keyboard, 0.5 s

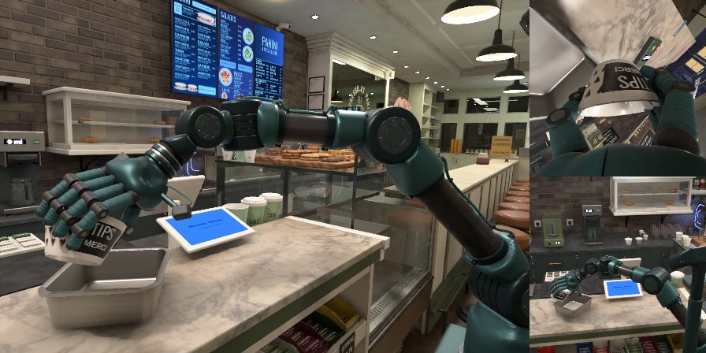R -267 150 469, -62 66 -42, -10 -61 -79, 86, tips 0 -53 144, 35 39 147, 12 49 147, -12 53 146, -35 50 146. Camera 301, 0 12 99, 100 -3 0

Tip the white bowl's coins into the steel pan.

> a4 f1 s7 k1 x15
